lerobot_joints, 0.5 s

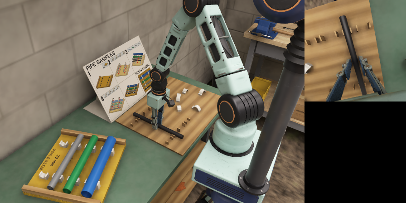R joints 34 42 13 122 -27 19 6, 398 -153 32, 0 0 -100, 8 100 0, 30. Torso joints 432. Base. Camera -70 749 943, 38 -69 -61, -87 -50 2
{"j1.pos": 34.2, "j2.pos": 41.8, "j3.pos": 13.2, "j4.pos": 121.8, "j5.pos": -27.4, "j6.pos": 19.1, "j7.pos": 6.4, "grip.pos": 21, "t1.pos": 431.7, "forward.pos": 0.0, "left.pos": 0.0, "turn_left.pos": 0.0}

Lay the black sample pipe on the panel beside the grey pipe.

{"j1.pos": 34.2, "j2.pos": 41.7, "j3.pos": 13.2, "j4.pos": 121.8, "j5.pos": -27.4, "j6.pos": 19.2, "j7.pos": 6.4, "grip.pos": 7, "t1.pos": 431.7, "forward.pos": 0.0, "left.pos": 0.0, "turn_left.pos": 0.0}
